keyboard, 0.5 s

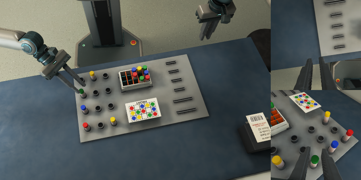R -243 891 427, 59 71 -39, -55 0 -84, 28. L 289 778 611, 0 100 0, -98 0 -20, 17. Base. Camera 1791, 0 91 42, 100 0 0

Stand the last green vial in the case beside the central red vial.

R> d1 f12
